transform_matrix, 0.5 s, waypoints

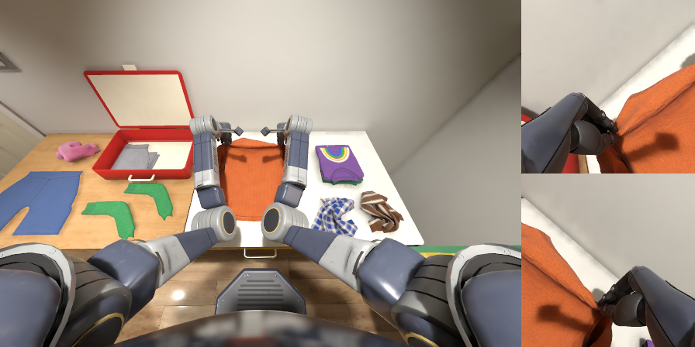R 670 -89 875, 9 1 -100, 99 12 9, 0, tips 14 45 124, 22 51 126, 4 52 126, -12 47 122, -27 49 109. L 671 146 876, 9 -2 -100, -99 11 -9, 0, tips 14 -40 125, 22 -51 126, 3 -51 126, -12 -47 121, -28 -49 110. Base. Head 0 54. Camera 107 0 1430, 58 0 -82, 0 -100 0
right matrix: -0.116 0.989 0.086 0.670 0.993 0.116 0.008 -0.089 -0.002 0.087 -0.996 0.875; gripper: 0.000; thumb: 0.014 0.045 0.124; index: 0.022 0.051 0.126; middle: 0.004 0.052 0.126; ring: -0.012 0.047 0.122; little: -0.027 0.049 0.109
left matrix: -0.113 -0.989 0.093 0.671 -0.994 0.112 -0.017 0.146 0.007 -0.094 -0.996 0.876; gripper: 0.000; thumb: 0.014 -0.040 0.125; index: 0.022 -0.051 0.126; middle: 0.003 -0.051 0.126; ring: -0.012 -0.047 0.121; little: -0.028 -0.049 0.110
base: 0.000 0.000 0.000
head: 0.001 0.950

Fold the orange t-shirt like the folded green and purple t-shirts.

right matrix: -0.096 0.995 -0.005 0.700 0.995 0.096 0.000 -0.089 0.001 -0.005 -1.000 0.835; thumb: 0.021 0.081 0.103; index: 0.018 0.028 0.115; middle: 0.005 0.040 0.119; ring: -0.012 0.048 0.122
left matrix: -0.094 -0.996 -0.002 0.701 -0.996 0.094 -0.001 0.146 0.002 0.002 -1.000 0.836; thumb: 0.020 -0.081 0.103; index: 0.018 -0.029 0.115; middle: 0.005 -0.040 0.119
head: 0.003 0.950
